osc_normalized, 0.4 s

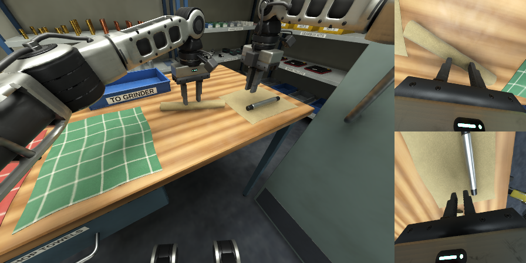R 557 -216 917, 0 0 -100, -91 -41 0, 15. L 543 -6 885, 1 0 -100, -41 91 0, 40. Base. Head -3 43. Camera 122 -4 1120, 73 -4 -68, -5 -100 0

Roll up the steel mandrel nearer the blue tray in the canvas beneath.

[0.000, 0.000, 0.000, 0.000, 0.000, 0.000, 0.72, 0.067, 0.007, 0.000, 0.000, 0.000, 0.000, 0.27, 0.000, 0.000, 0.000, 0.000, 0.000]
